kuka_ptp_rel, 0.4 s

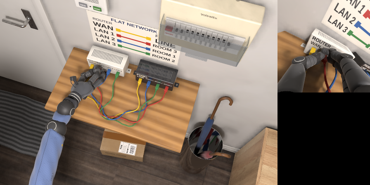R joints -8 10 10 101 16 -22 71, 763 -556 51, 86 -44 -25, -29 -84 46, 0, tips 0 -7 175, 15 1 174, -15 19 180. Torso joints 922. Base. Camera 34 -766 1432, 40 0 -91, 0 -100 0

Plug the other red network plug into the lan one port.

PTP_REL {A1 0.63, A2 -0.30, A3 -0.10, A4 -2.14, A5 0.44, A6 4.44, A7 0.52}
